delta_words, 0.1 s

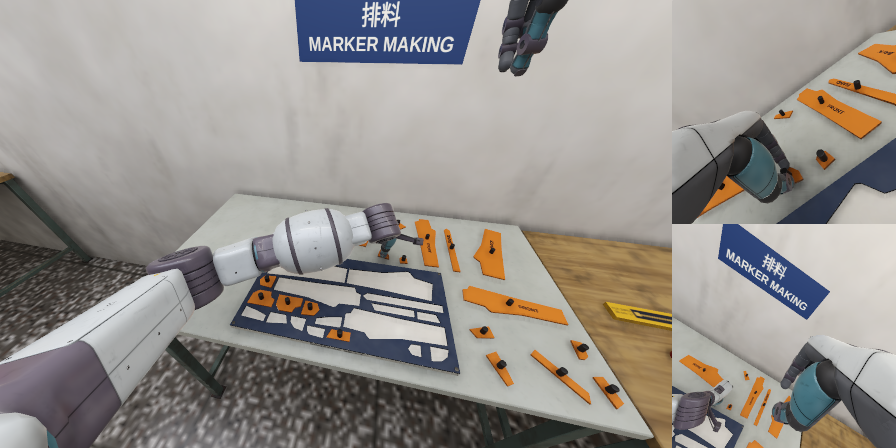R 263 23 415, 0 100 0, 20 0 98, 13, tips 21 34 153, 23 82 155, 8 54 93. L 167 567 559, 2 100 7, -28 8 -96, 0, tips 21 -42 153, 24 -71 155, 9 -54 85. Base. Camera 602, 0 63 78, 100 0 0

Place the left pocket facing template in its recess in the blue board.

R right 0 close 1t500500500i500499499m500501501 L left 8 up 30 near 7 cw 5 open 1t501494498i501506498m500499497 B500500500
